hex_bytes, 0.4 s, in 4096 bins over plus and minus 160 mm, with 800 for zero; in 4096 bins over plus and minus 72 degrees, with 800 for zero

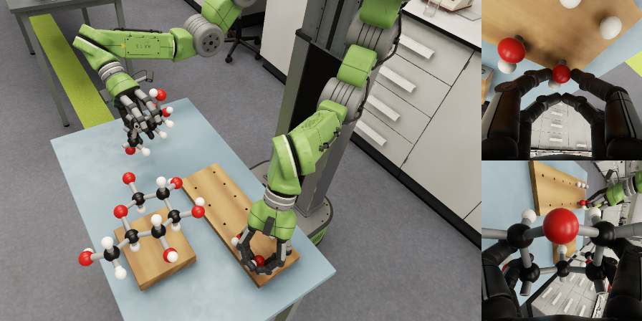R -182 576 622, 57 53 -62, 31 -84 -44, 92, tips 16 -58 146, 18 51 145, -18 52 145, -18 -51 145. L 89 659 326, -16 91 -39, 93 0 -37, 21, tips 19 18 146, 18 -20 146, -18 -7 142, -18 7 142. Base. Camera 716, 6 73 68, 100 -8 0

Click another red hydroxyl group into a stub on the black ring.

8878147B578D80178F6338008008008008008008008008008008008007B17FC743800800800F2D800800800800800800800800800800800800800800800
